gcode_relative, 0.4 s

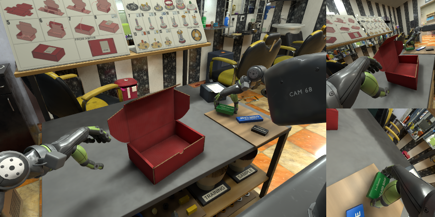R 575 -406 899, -1 0 -100, 90 43 -1, 81, tips 15 -1 125, 21 95 126, 4 95 125, -13 95 121, -28 103 103. L 443 215 1013, 10 -60 -80, -74 49 -46, 60, tips 15 -9 124, 21 -84 125, 4 -84 125, -13 -85 122, -27 -83 111. Base. Camera 11 252 1366, 77 -41 -49, -49 -87 -3

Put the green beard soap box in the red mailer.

T1 G91 G1 X-35.8 Y60.4 Z41.8 A0.1 B0.0 C-5.3 S66.0
T2 G91 G1 X-0.1 Y0.0 Z0.0 A0.0 B0.0 C0.0 S60.6
